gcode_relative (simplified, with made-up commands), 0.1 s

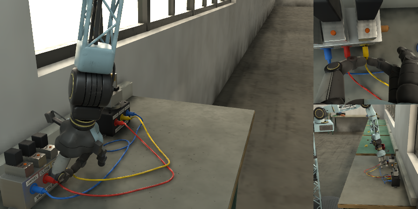R 731 -237 44, 29 -25 -92, -48 -88 8, 0, tips 0 -11 159, 30 96 176, 0 12 159, -30 96 176. Camera 499 535 514, 1 -94 -34, -100 -1 0

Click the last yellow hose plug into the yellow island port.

G91 G1 X4.2 Y-1.4 Z-0.1 A0.0 B0.0 C0.0 S0.3
M100 (ring) 0.0 -1.3 0.7
